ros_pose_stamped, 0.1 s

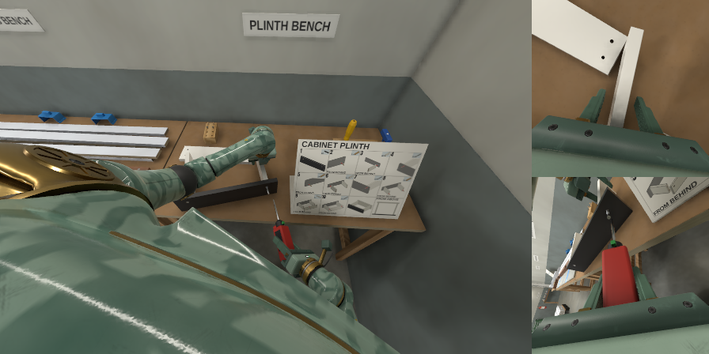R 267 91 57, 32 84 -44, 54 -54 -65, 42. L 512 349 65, 26 26 -93, 72 -69 0, 52. Base. Head 33 54. Camera 92 40 670, 49 32 -81, 55 -83 0
right_pose: {position: {x: 0.2668, y: 0.0907, z: 0.0570}, orientation: {x: -0.830, y: -0.170, z: -0.285, w: 0.448}}
right_gripper: {position: 0.0417}
left_pose: {position: {x: 0.5124, y: 0.3494, z: 0.0654}, orientation: {x: -0.904, y: -0.385, z: -0.172, w: 0.073}}
left_gripper: {position: 0.0517}
base: {forward: 0.0000, left: 0.0000, turn_left: 0.000}
head: {pan: 0.584, tilt: 0.948}

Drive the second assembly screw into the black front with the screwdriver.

right_pose: {position: {x: 0.2668, y: 0.0905, z: 0.0577}, orientation: {x: -0.830, y: -0.170, z: -0.286, w: 0.449}}
right_gripper: {position: 0.0316}
left_pose: {position: {x: 0.5148, y: 0.3523, z: 0.0579}, orientation: {x: -0.903, y: -0.385, z: -0.175, w: 0.073}}
